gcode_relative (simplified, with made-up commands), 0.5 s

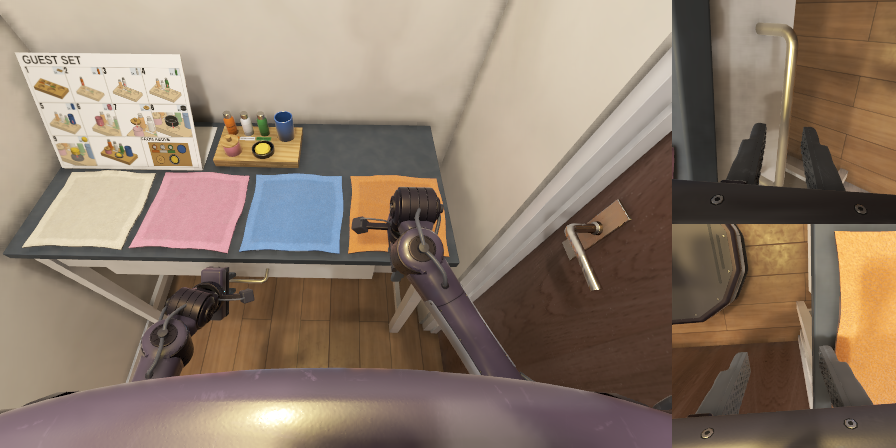R 418 -129 866, 0 0 -100, 100 0 0, 59. L 418 270 743, 57 -1 -82, -82 2 -57, 30. Base. Head 0 57. Camera 123 1 1488, 54 0 -84, 0 -100 0

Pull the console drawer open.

T2 G91 G1 X10.4 Y-1.1 Z-14.9
